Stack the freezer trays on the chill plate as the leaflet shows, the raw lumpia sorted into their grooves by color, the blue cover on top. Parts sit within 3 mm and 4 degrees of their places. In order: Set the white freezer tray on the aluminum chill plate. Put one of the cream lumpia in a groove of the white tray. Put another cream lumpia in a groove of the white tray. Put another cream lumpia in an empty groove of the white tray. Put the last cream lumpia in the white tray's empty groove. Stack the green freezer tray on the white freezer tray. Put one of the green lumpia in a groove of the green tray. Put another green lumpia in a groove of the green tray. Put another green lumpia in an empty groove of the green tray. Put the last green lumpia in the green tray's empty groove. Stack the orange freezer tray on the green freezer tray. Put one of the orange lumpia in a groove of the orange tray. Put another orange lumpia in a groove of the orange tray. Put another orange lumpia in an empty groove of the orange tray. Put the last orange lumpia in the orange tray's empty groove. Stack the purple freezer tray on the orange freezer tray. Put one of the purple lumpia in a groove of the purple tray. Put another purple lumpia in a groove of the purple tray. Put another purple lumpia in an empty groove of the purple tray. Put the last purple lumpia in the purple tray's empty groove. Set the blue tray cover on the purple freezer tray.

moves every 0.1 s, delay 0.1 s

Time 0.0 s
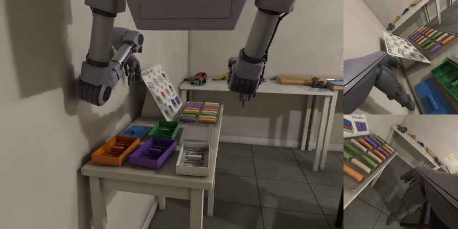C517 R589581572500600500523500597096t515488623i526605624m505606625r484606622l460602603e558537472 L457553560500600500477500403096t515512623i526395624m505394625r484394622l460398603e436545468

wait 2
Lr501511501l500502501
Lr504542494l505524507
Lr505563467l511553495
Lr504552447l512561468
Lr501525456l508541453
Lr500505477l502512464
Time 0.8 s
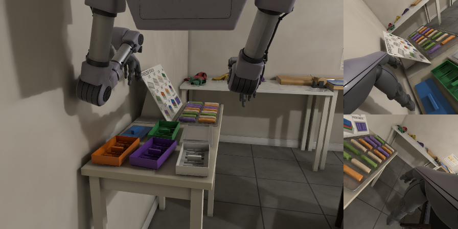C517 R589581572500600500523500597096t515488623i526605624m505606625r484606622l460602603e558537472 L457553560500600500477500403096t515512623i526395624m505394625r489456593l471450599e436545468

Lr500501493l499499484
Lr500500495l500499494
Rm500498500 Ll500500496
Rm500481499r501490501l500498501
Rm500456485r504458494l505476507
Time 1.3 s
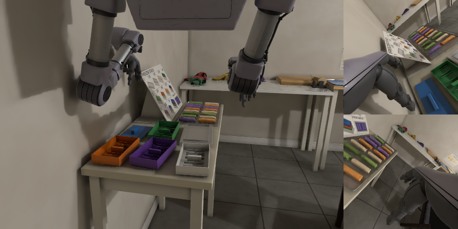C517 R589581572500600500523500597096t515488623i526605624m505606625r484606622l460602603e558537472 L457553560500600500477500403096t515512623i526395624m505394625r489460567l473462561e436545468

Rm500444462r505436467l511447495
Ri500499500m500457456r504447447l512439468
Rm500480467r501475456l508459453
Rm500495486r500496477l502488464
Ri500501500m500499493r500499493l499501484
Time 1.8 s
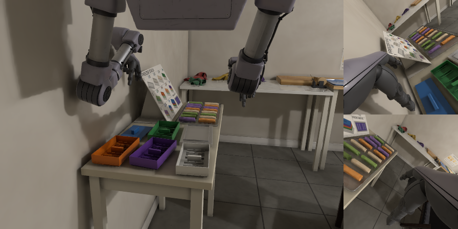C517 R589581572500600500523500597071t515488623i526604625m505544582r489539575l473537578e558537472 L457553560500600500477500403096t515512623i526395624m505394625r489460567l473462559e436545468

Ri500499501m500500495r500500495l500501494
R506497490500497500500t500503501i499492501l500500496 L507505496500504500500t500497501i500503501m500504500
R516493474500492500500t500507501i499488501 L517513490500509500500t500493501i499507501m500507500
R527490456500487500500t500510501i499487500 L529521483500515500500t500490501i499510501m500510500
R533487446500484500500t500511501i499489500 L537527479500520500500t500489501i499511500m500511500
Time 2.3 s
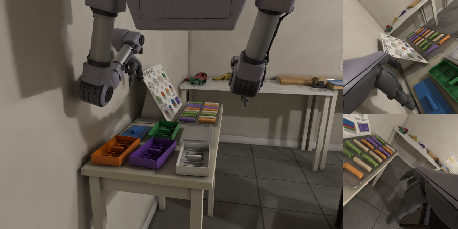C517 R591580567500600500518500598064t515491624i525597626m505543574r489540567l473538560e560539468 L460555559500600500472500404096t515510624i526398625m505397625r489460567l473462559e439546466

R531487448500484500500t500511500i499490500 L540530477500522500500t500489500i499510500m500511500
R527488455499485500500t500511500i499489500 L542531476500523500500t500489500i499510500m500511500
R517492471499490501500t500511500i499489500 L536527479500520500500t500489500i499510500m500511500
R507496488t500511500i499489500 L528521485500515500500t500489500i499510500m500511500
Rt500511500i499489500 L517513490500510500500t500489500i499511500m500512500
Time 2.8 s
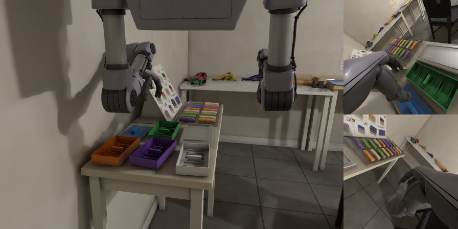C517 R605574544501600500493500600039t515507624i523580626m505543574r489540567l473538559e579546448 L480570547500600500439500421063t515492624i524415626m505414625r489460567l473462559e460548454

Rt500509500i500495500 L508505496t500490500i499511500m500512500
Rt500508500i500495500 Lt500491500i499511500m500512500
Rt500504500i500499500 Lt500491500i499506500m500510500
Rt500507499i499488498m500500499r500501498l500500499 Lt500491500i499506500m500505500
Rt500501500i500499500m500500501r500500499l500500501 Lt500497499i500504499m500502499r500500499
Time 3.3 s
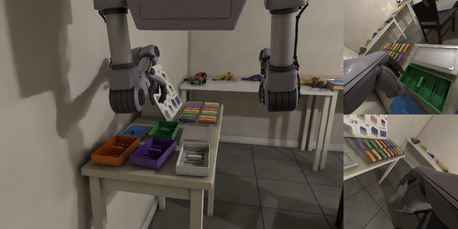C517 R605574543500600500493500600021t515521625i522569626m505543574r489540567l473538559e580546447 L484573544500600500432500427032t515478625i522430626m505432625r489460567l473462559e465548452

Rt500503500l500500501 Lt501486496i499511497m500508497r500500498l500500498 B501497504
Rm500500501r500500501l500500501 Lt500499500i500502500m500501500r500500499l500500501 B503492511
Lt500496499i500502500m500501500l500499500 B505486519
L501500500t501488497i500505499m500505499r500499498l500500499 B508480526
Lt500502500i500499500m500499500r500500501l500501500 B510475533
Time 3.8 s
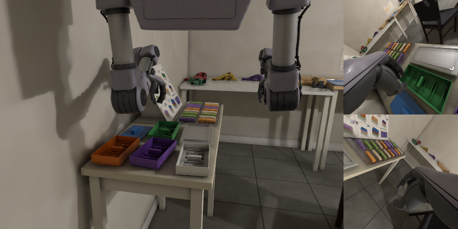C517 R605574546500600500490500599016t515524624i522568626m505543575r489540566l473538560e582546450 L484573544500600500434500425017t515469623i522437625m505437624r489460565l473462560e467548451

Lt499505502i500497501m500498501l500501501 B512470541
Lt499509503l500500501 B514465546
B516460553
B518457558
B520453564
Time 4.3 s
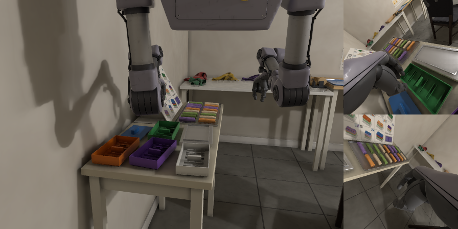C517 R604574563500600500475500597016t515524624i522568626m505543575r489540566l473538560e596546464 L485573542500600500446500416020t515471624i522435626m505436625r489460566l473463559e482548447

B521450569
B523446574
B525442578
B526440581
B527439583
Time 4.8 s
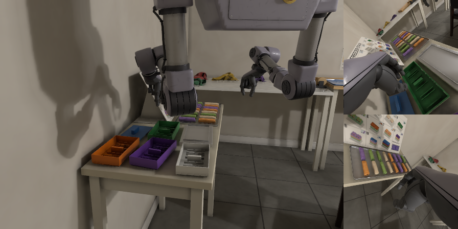C517 R597574589500600500451500587016t515524624i522568626m505543575r489540566l473538560e614545492 L487573539500600500469500405020t515471625i522435626m505436625r489460566l473462559e508548447

B528438585
B528437586
B529436588
R500500500 B529436589
B529437587
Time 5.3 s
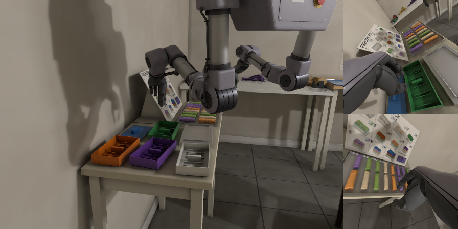C517 R579574618500600500427500568016t515524624i522568626m505543575r489540566l473538560e625545530 L490573536500600500500500400020t515471625i522435626m505436625r489460566l473462559e538548455

B528437586
B527438584
B526440581
B525442579
B524446574
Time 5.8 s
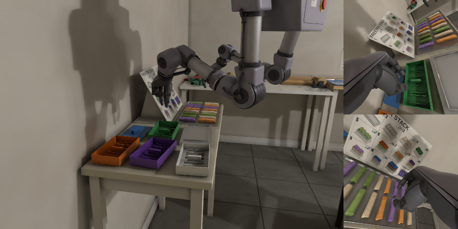C517 R553574639500600500409500542016t515524624i522568626m505543575r489540566l473538560e624545571 L494573535500600500531500405020t515471625i522435626m505436625r489460566l473462559e564548472

B523448571
B521452566
B519454562
B517459556
B514464549
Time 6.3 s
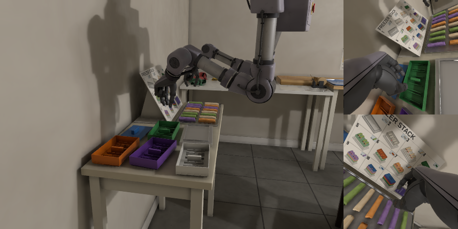C517 R528574651500600500402500519016t515524624i522568626m505543575r489540566l473538560e614545601 L496573534500600500553500415020t515471625i522435626m505436625r489460566l473462559e581548491

B512469542
B510474535
B508479528
B506484520
B504490513
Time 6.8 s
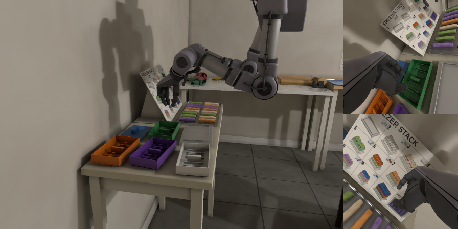C517 R513573654500600500400500504016t515524624i522568626m505543575r489540566l473538560e605546618 L498573535500600500565500424020t515471625i522435626m505436625r489460566l473462559e588548504

hold
L500500499
hold
hold
hold
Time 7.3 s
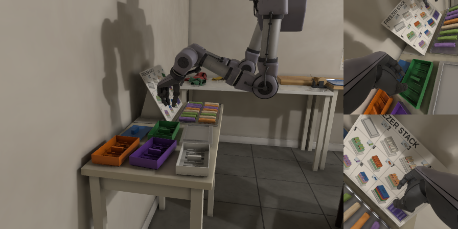C517 R510574654500600500400500502016t515524624i522568626m505543575r489540566l473538560e604546621 L499573534500600500567500426020t515471625i522435626m505436625r489460566l473462559e589548506

hold
L505506485500506500500
L511513469500513500500
L517519453500519500500
L520522447500522500500
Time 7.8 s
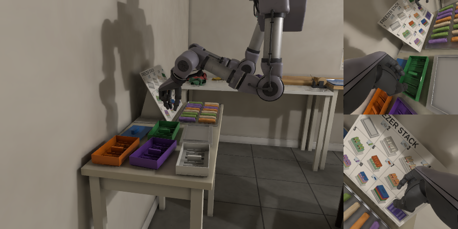C517 R510574654500600500400500502016t515524624i522568626m505543575r489540566l473538560e604546621 L501577526500600500558500418020t515471625i522435626m505436625r489460566l473462559e589548494

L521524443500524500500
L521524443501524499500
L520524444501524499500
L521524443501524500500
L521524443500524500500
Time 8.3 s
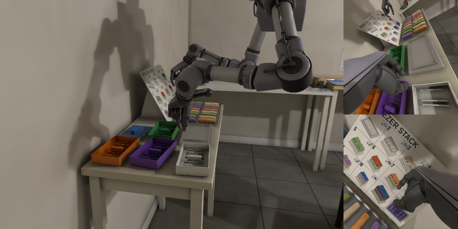C517 R510574654500600500400500502016t515524624i522568626m505543575r489540566l473538560e604545621 L512589498500600500519500402020t515471625i522435626m505436625r489460566l473462559e587528444

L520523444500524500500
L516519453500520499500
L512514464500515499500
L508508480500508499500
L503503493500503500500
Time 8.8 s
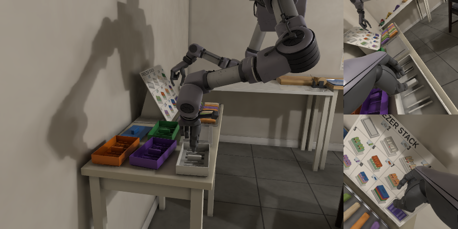C517 R510574654500600500400500502016t515524624i522568626m505543575r489540566l473538560e604546621 L520598474500600500485500401020t515471625i522435626m505436625r489460566l473462559e580511429

hold
hold
L503496509
L506494518500501500500
L507499520
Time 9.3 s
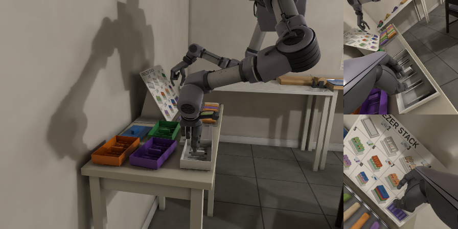C517 R510574654500600500400500502016t515524624i522568626m505543575r489540566l473538560e604546621 L521598476500600500483500401020t515471625i522435626m505436625r489460566l473462559e580511429

L506505515
L503505509
hold
hold
hold
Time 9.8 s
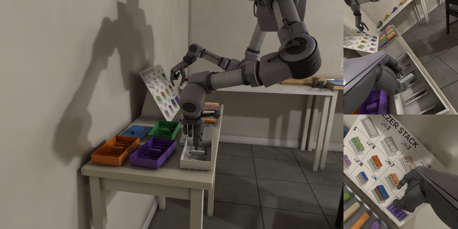C517 R510574654500600500400500502016t515524624i522568626m505543575r489540566l473538560e604546621 L523599481500600500483500402020t515471625i522435626m505436625r489460566l473462559e584516432

L503500506
L504500511
L504500510
hold
hold
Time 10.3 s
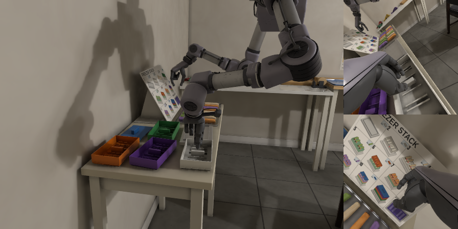C517 R510574655500600500400500502016t515524624i522568626m505543575r489540566l473538560e604546621 L524599485500600500483500402020t515471625i522435626m505436625r489460566l473462559e585518434

hold
L500509500
L500517499
L500519501500500499500
L500515500
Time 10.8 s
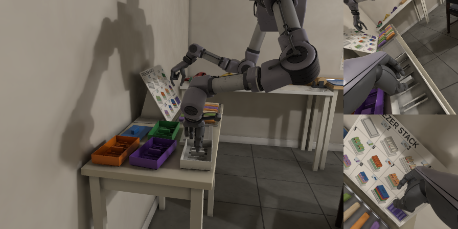C517 R510574655500600500400500502016t515524624i522568626m505543575r489540566l473538560e604546621 L524603484500600500483500402020t515471625i522435626m505436625r489460566l473462559e586521437

L500508500
L500503500
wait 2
Lt500497500i500503500m500502500
Lt500494500i499506500m500505500
Lt500494500
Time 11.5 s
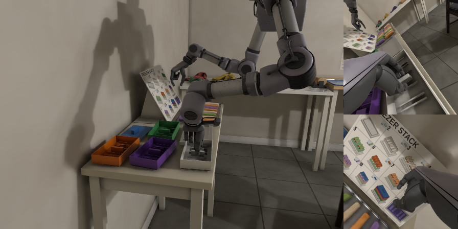C517 R510574654500600500400500502016t515524624i522568626m505543575r489540566l473538560e604546621 L524606484500600500483500402020t515471625i522436626m505436625r489460566l473462559e587525441

Lt500495500i499506500m500505500
Lt500495500i499506500m500505500
Lt500500499i500501500m500503500
Lt501493497i500504498m500502498r500500499
Lt501487495i500506497m500504497r500500497l500500498
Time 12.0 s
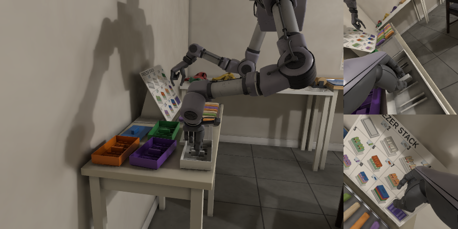C517 R510574654500600500400500502016t515524624i522568626m505543575r489540566l473538560e604546621 L524606484500600500483500402009t515466625i521442626m505442626r489460566l473462559e587525441

L500498500t502482494i499508497m500506497
L500484500r500500497l500500497
L500470504m500506497r500500497
L500471523t502485495i499509497m500507497l500500498
L501482546t502486495r500500497l500500498
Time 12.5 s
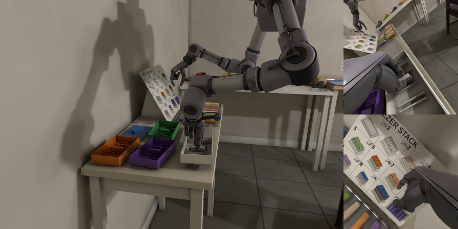C517 R510574654500600500400500502016t515524624i522568626m505543575r489540566l473538560e604545621 L524600485500600500483500402007t515464624i521442626m505441625r489460562l473462557e586520436

L503491562
L502495563r500499497l500500498
L502497563
L502497563500499500500r500499498l500499498
L502497563
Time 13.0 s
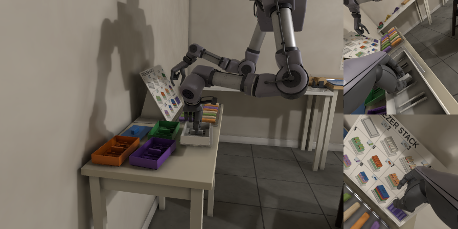C517 R510574654500600500400500502016t515524624i522568626m505543575r489540566l473538560e604546621 L525595512500600500483500402007t515464624i521442626m505442625r488459558l473462554e594540463

L502498559r500499498l500499498
L501503547
L501508533
L501507515r500499500l500499499
hold
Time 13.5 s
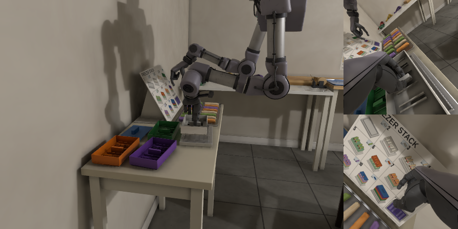C517 R510574655500600500400500502016t515524624i522568626m505543575r489540566l473538560e604546621 L527596539501600500484500401007t515464624i521442626m505442625r488458556l473461552e598547503

L500500500
hold
L501500500501500500500
L506503498503501499500
L510505497504501499500
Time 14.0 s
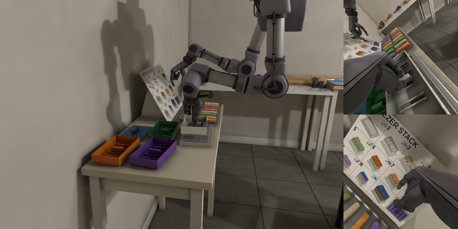C517 R510574655500600500400500502016t515524624i522568626m505543575r489540566l473538560e604546621 L527597541500600500483500401007t515464624i521442626m505442625r488457556l472460551e598547505

L508507498503501500500
L503507499
L500506500
L500505500
L500505500
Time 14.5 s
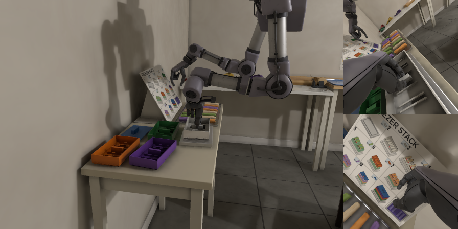C517 R510574654500600500400500502016t515524624i522568626m505543575r489540566l473538560e604546621 L530600540501600504482504402007t515464624i521442626m505442625r488457556l472460551e600547501

L500504500
hold
L500500500
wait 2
Lt498506500i500497500m500497500l500499500
Lt499505499
Lm500497500
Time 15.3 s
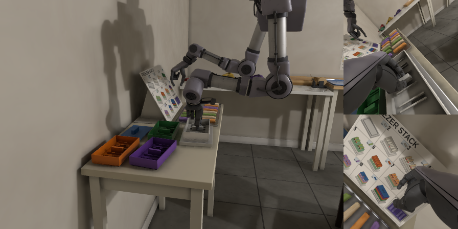C517 R510574654500600500400500502016t515524624i522568626m505543575r489540566l473538560e604546621 L530602540501600504482504402008t515465624i521442626m505441625r488457556l472460551e600547501

L500501500t499506500i500497500m500497500
Lt499503501i500497500m500496500
Li500497500
hold
Lt500501501
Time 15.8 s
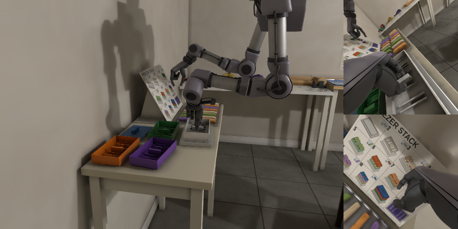C517 R510574654500600500400500502016t515524624i522568626m505543575r489540566l473538560e604545621 L530602540501600504482504402019t513470624i522437626m505436625r488457556l472459551e600547501

hold
hold
R511508507500496501500 L500481500t502501500r500503510l501503509
R523517515499491501500 L500462500t502502500
R535526523499487501500 L501454501t501501500i500499500l501503506
R539530527499485502500 L500460500l500500502
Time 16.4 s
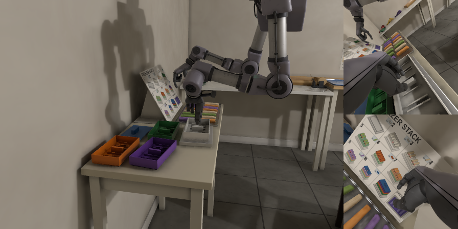C517 R516578658499600499400499494016t515524624i522568626m505543575r489540566l473538560e610545626 L530592540501600504482504402021t515471624i522436626m505435625r489460565l473463559e600547502

R543533528499484502500 L500474500
R542532528499484502500
R534525523499487502500
R526519518499490502500
R514510509
